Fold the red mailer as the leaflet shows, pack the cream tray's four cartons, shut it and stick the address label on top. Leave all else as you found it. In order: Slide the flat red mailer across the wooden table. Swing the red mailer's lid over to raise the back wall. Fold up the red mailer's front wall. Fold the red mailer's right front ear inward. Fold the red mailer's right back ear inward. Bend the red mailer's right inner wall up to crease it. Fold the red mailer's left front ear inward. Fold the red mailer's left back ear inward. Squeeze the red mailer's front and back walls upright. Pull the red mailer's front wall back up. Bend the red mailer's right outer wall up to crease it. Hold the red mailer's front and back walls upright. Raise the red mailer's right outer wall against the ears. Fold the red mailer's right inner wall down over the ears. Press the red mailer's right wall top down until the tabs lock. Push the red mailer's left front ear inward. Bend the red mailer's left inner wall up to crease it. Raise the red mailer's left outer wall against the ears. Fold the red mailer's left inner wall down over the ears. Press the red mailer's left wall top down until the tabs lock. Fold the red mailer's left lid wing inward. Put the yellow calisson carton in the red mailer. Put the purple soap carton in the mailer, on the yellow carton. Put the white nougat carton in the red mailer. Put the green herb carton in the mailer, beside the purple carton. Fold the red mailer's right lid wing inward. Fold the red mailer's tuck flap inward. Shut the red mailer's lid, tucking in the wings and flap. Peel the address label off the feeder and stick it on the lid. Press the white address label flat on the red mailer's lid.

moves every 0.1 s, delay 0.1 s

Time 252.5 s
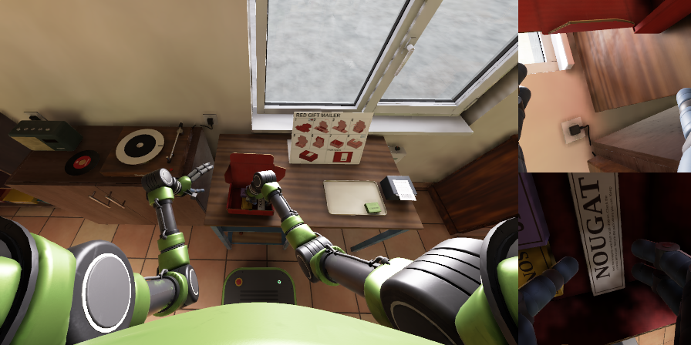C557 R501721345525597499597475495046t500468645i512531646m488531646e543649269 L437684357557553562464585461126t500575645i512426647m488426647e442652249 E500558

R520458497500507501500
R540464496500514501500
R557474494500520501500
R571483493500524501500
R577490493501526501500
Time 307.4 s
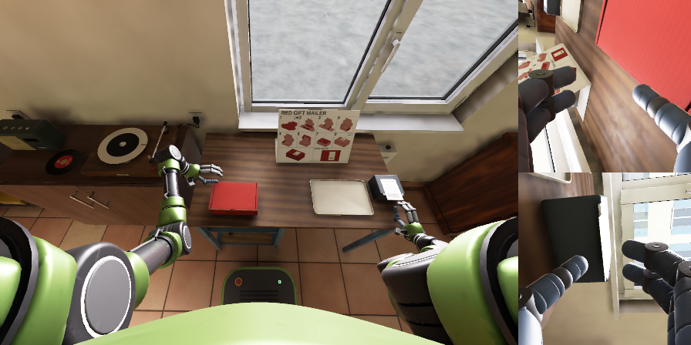C557 R663706334491508599499400508030t500476646i512523647m488523647e597641257 L449689363588547505454588487050t500534645i512467647m488467646e433644279 E500558

hold
hold
R501499505
R502499512
R502499517
R502500519
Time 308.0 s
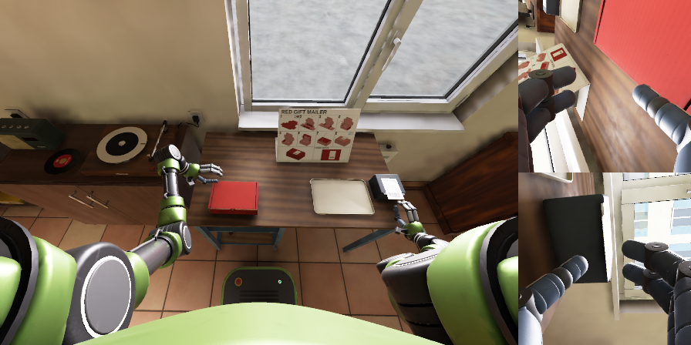C557 R664706336491507599500400507030t500476646i512523647m488523647e598641259 L449689363588547505454588487050t500534645i512467647m488467646e433645280 E500558

R501500518
R501499516
R500499514
R499499513
R499499509
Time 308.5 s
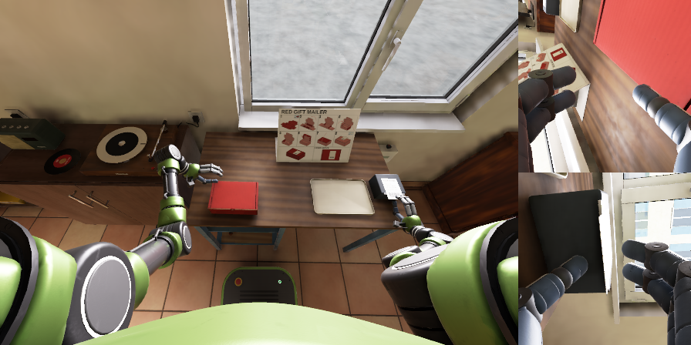C557 R664707343491507599500400507030t500476646i512523647m488523647e601638262 L449689363588547505454588487050t500534645i512467647m488467646e433645280 E500558

R499499505
hold
hold
hold
Rt500505500i500495500m500494500
hold
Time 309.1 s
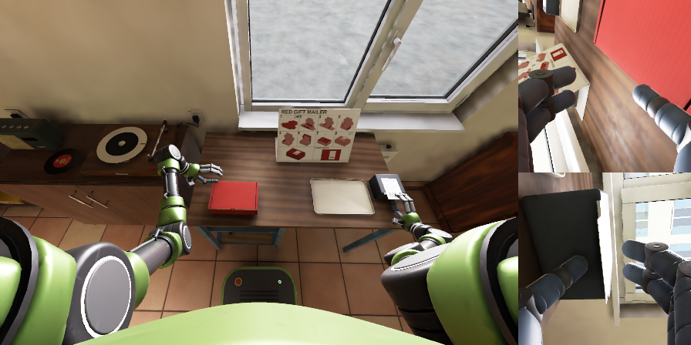C557 R664707345491507599500400507030t500476646i512523647m488523647e602638263 L449689363588547505454588487050t500534645i512467647m488467646e433645280 E500558

Rt500505500i500495500m500494500
Rt500505500i500494500m500493500
Rt500505500i500495500m500494500
Rt500505500i500494500m500493499
Rt500505500i500494500m500493499
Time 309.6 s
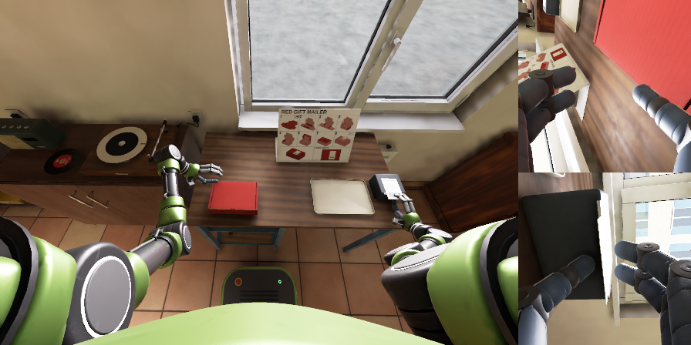C557 R664707345491508599500400507013t500484646i512515647m488514647e602638263 L449689363588547505454588487050t500534645i512467647m488467646e433645279 E500558

Rt500505500i500494500m500494500
Rt500505500i500494500m500495500
Rt500505500i500494500m500495500
Rt500505500i500494500
Rt500504498i500497498m500496498
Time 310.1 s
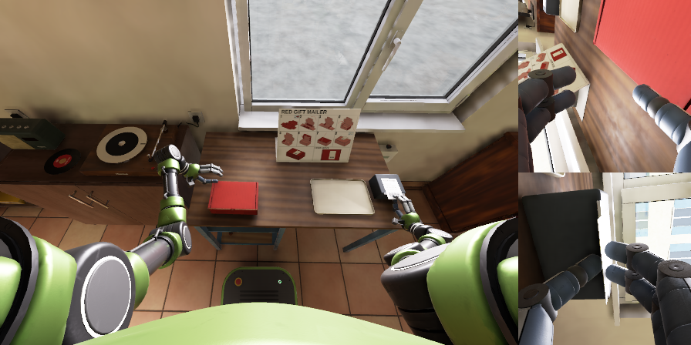C557 R664707345491508599500400507000t500491646i512507647m488507647e602638263 L449689363588547505454588487050t500534645i512467647m488467646e433645280 E500558

Rt500511494i500492495m500490495
Rt500518489i500487492m500485492
Rt500519489i500485493m500484492
Rt500519489m500483492
Rt500518490
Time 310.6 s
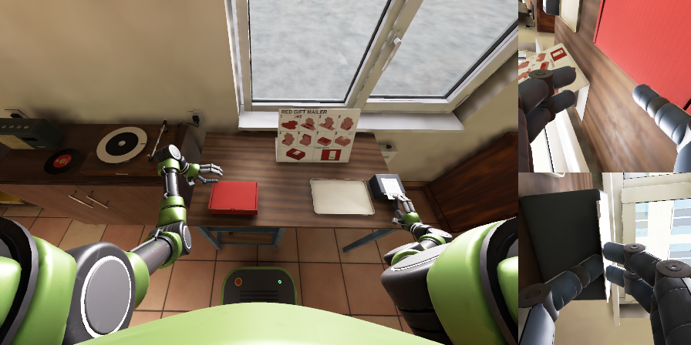C557 R664706345491507599499400507000t500493644i512505646m488505646e602638263 L449689363588547505454588487050t500534645i512467647m488467646e433645279 E500558

Ri500486493
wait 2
R499498498
R499493499501499500500
R499486499
R499481499
R499477499
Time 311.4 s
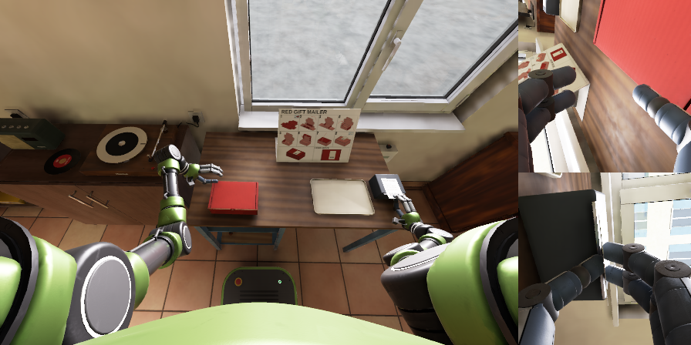C557 R664704345490507599500400507000t500493644i512505646m488505646e600639262 L449689363588547505454588487050t500534645i512467647m488467646e433645279 E500558

R499471498
R498467499
R496463499
R492463501
R482462504501501500500
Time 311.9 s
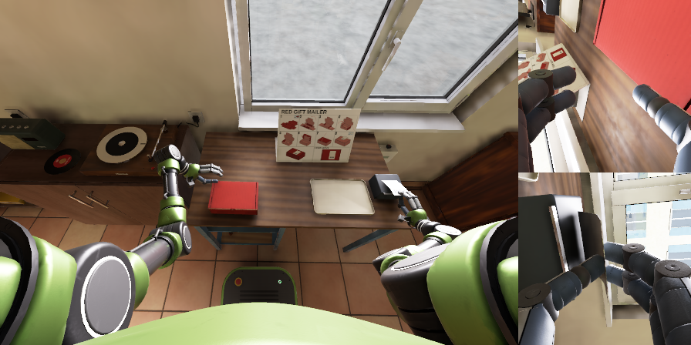C557 R664693345490507599499400507000t500493644i512505646m488505646e593643260 L449689363588547505454588487050t500534645i512467647m488467646e433645280 E500558

R471461509501501501500
R458460513
R450460516501501502500 L499499499
R444461517502502501500
R442462517
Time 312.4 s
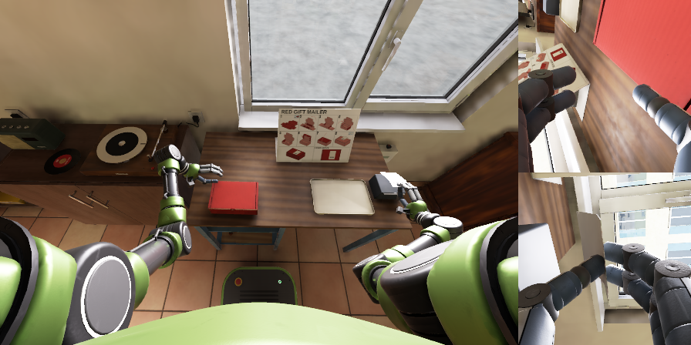C557 R651678349492507599501400507000t500493644i512505646m488505646e577649256 L449689363588547505454588487050t500534645i512467647m488467646e433645280 E500558

R439465514501501500500
R438467512
R436470509500500499500
R435471508
R434474508500500499500
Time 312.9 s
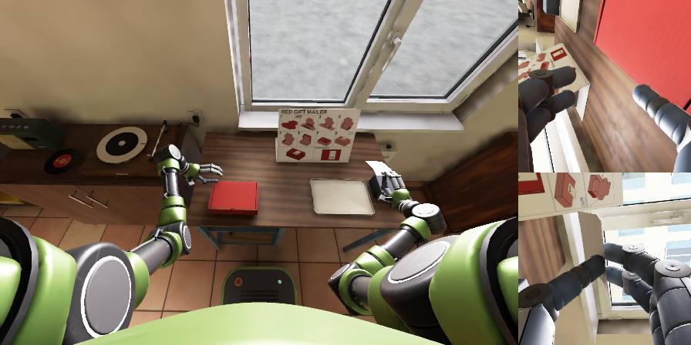C557 R628666355494507600501400507000t500493644i512505646m488505646e561652248 L449689363588547505454588487050t500534645i512467647m488467646e433645280 E500558

R433476508500500499500t500517491m500484491
R432480508499500499500
R432482507499500499500
R431485507499500499500
R431487506499500499500
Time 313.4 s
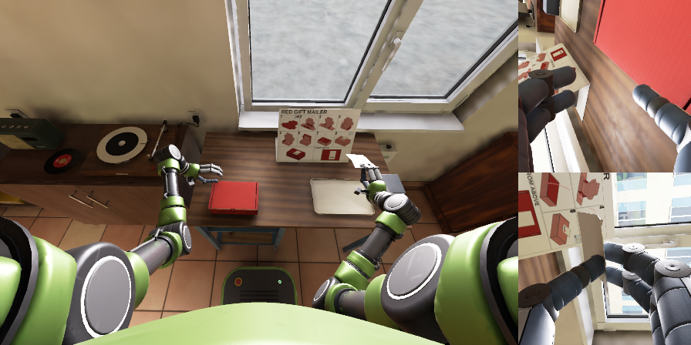C557 R602658358495509600499400509000t500493644i512505646m488505646e550652238 L449689363588547505454588487050t500534645i512467647m488467646e433645280 E500558

R430490505499499500500
R430493505498499500500
R430496504
R430498503499499501500
R430500502499499501500
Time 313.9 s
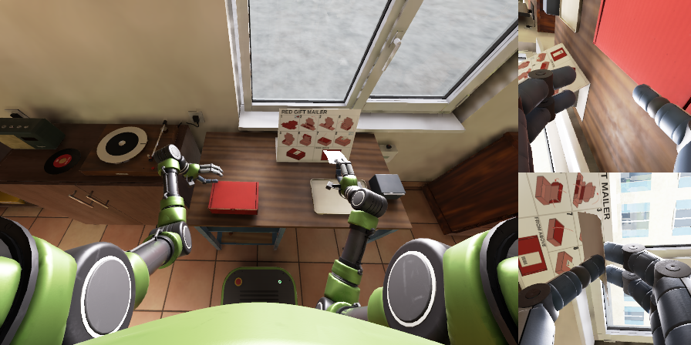C557 R575655361495511599499401511000t500493644i512505646m488505646e550651227 L449689363588547505454588487050t500534645i512467647m488467646e434645280 E500558

R430502500
R430505498499498502500
R430507495500498502500
R431509494500498503500
R431510493500498502500
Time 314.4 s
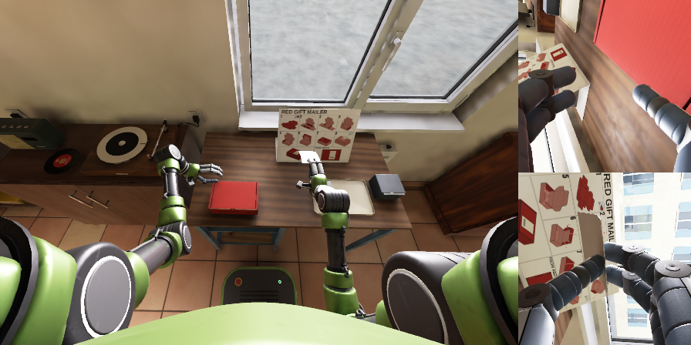C557 R545657360494512599501401512000t500493644i512505646m488505646e557650223 L449689363588547505454588487050t500534645i512467647m488467646e434645280 E500558

R431511491500498502500
R432513489500498502500
R433516485500497503500
R434518483
R435519481500497503500
